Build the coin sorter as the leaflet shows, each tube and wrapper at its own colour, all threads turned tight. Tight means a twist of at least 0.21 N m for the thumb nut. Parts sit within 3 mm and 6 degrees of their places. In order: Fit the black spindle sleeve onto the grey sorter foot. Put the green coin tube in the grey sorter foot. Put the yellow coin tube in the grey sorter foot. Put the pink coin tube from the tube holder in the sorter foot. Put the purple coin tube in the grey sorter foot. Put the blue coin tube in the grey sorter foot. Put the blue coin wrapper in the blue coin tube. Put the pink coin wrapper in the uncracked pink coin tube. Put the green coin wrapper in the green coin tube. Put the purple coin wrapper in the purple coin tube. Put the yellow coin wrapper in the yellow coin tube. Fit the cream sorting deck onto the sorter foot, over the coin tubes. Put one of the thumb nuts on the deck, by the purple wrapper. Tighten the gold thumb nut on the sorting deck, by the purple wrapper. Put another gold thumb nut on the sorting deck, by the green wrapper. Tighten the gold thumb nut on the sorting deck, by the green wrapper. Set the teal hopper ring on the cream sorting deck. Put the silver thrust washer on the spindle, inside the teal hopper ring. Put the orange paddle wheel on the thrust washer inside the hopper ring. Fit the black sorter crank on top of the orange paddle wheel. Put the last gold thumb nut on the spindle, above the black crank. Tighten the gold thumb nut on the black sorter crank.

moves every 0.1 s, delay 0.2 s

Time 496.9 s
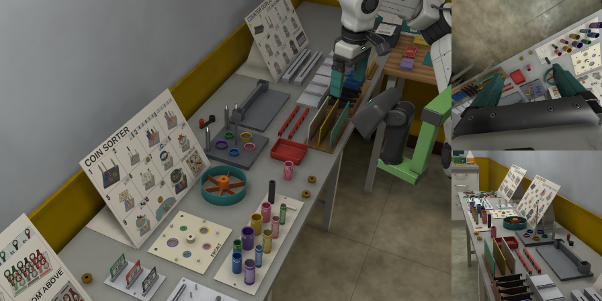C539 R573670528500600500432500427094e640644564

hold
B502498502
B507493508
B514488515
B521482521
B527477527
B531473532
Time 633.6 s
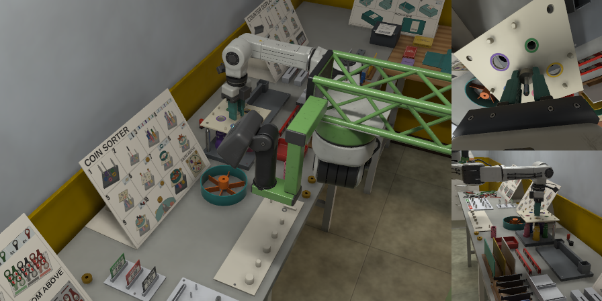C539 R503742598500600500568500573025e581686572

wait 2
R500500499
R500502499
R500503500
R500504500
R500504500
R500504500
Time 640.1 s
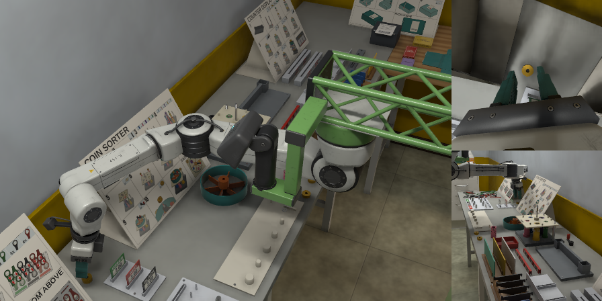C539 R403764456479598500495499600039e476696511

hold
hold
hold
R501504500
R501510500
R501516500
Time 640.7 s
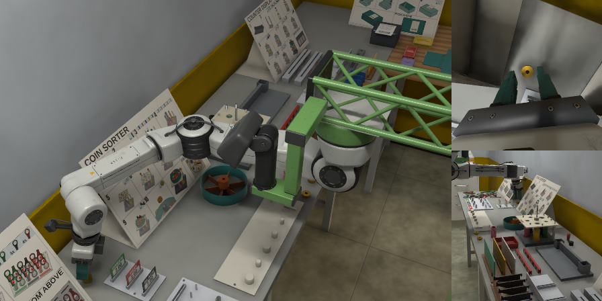C539 R403766456479598499495499600039e476697511

R500519500
R500516500
R500511500
R501506500
hold
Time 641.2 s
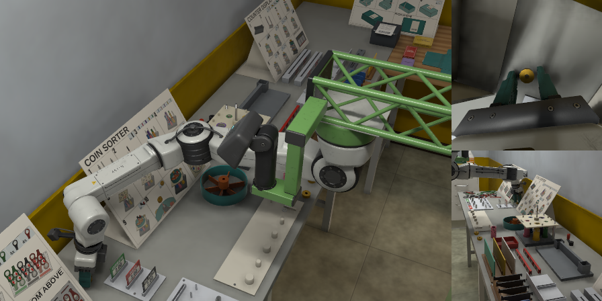C539 R403774456479598499495499600039e476702511

hold
R500499500500500500481
hold
hold
hold
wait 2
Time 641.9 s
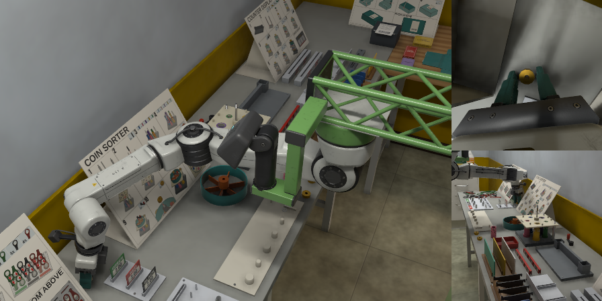C539 R403775456479598499495499600032e476703511

hold
hold
R500491500500500500492
R500480500
R501466502e502486507
R503457504
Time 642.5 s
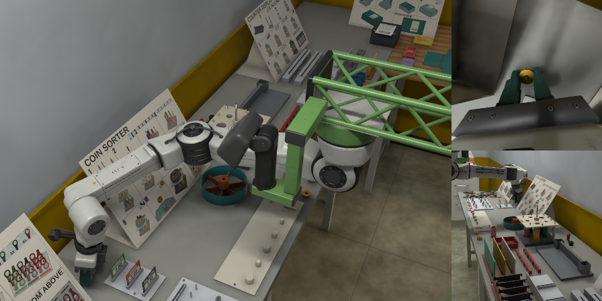C539 R403773456479598500495499600027e476702511

R505453509500501500500
R508454513
R512458519500502499500
R516462525500503499500
R519470532500503500500
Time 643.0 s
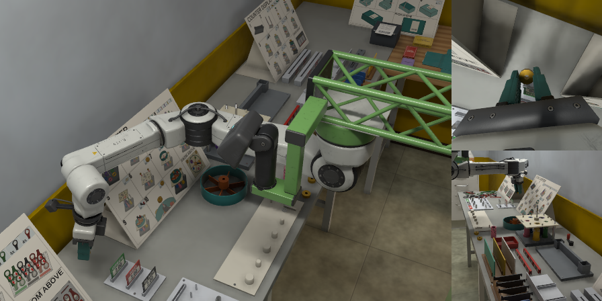C539 R406750461478598500496500600027e478691516

R522477537500503500500
R524485541500503499500
R526491543500504499500
R528497546500504499500
R528501547500504500500
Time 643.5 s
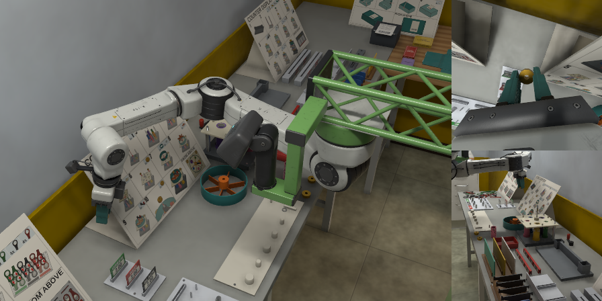C539 R417737480479598501502500600027e488682534

R528502547500504500500
R528502546500504499500
R528502546500504499500
R528502547500504500500
R528502547500504500500
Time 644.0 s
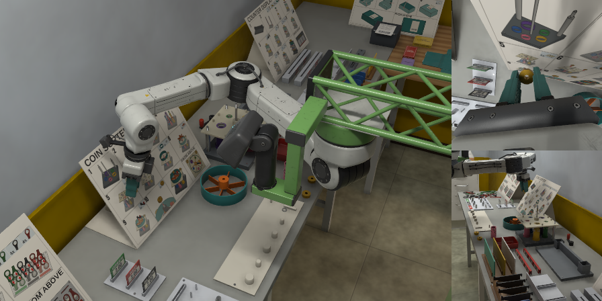C539 R432737505479598502510500600027e507681553

R528502546500504499500
R528502546500504499500e542505520
R528502546500504500500e541507517
R528502547500504500500
R528502547500504500500
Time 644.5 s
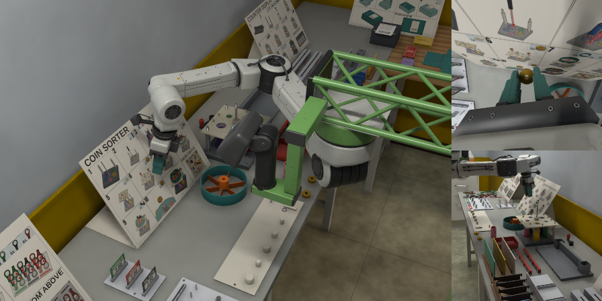C539 R447739530479598504517500599027e529683567

R528502547500504500500
R527502546500504500500
R528501546500504500500
R528502546500504499500
R527502545500504499500
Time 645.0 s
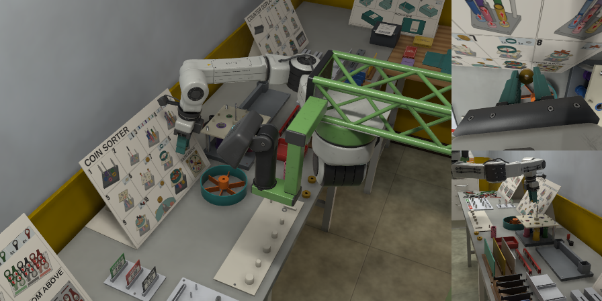C539 R462740555479598505524500597027e552685573

R526502543500504500500
R525501542501504500500
R524501540501504500500
R519501532500503500500
R513501522500502500500
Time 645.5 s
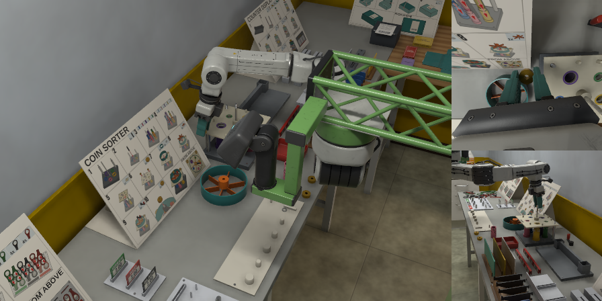C539 R477741579480598507531500595027e570687574

R506500510
R502500503
hold
hold
R497500503
R494501507
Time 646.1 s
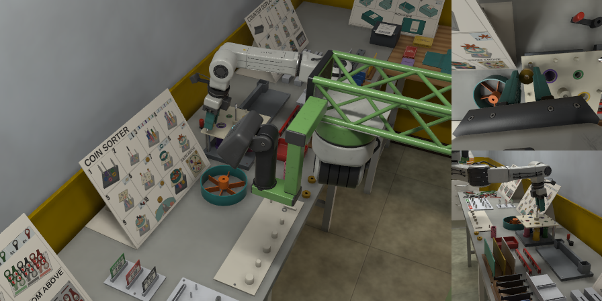C539 R481742587480598507533500594027e575688573

R493503508
R495504508
hold
R499500501
hold
